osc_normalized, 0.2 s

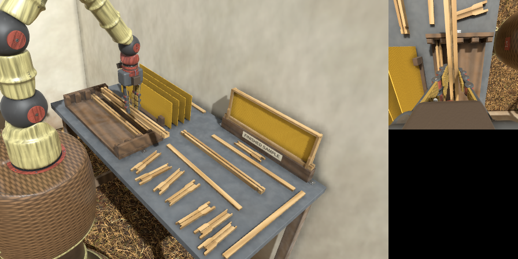R 473 44 152, 0 -1 -100, -100 9 0, 24. Base. Camera -273 -904 895, 64 51 -58, 66 -74 8

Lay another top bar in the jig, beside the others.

[-0.085, 0.348, -0.026, 0.003, -0.005, -0.017, 0.80, 0.000, 0.000, 0.000]
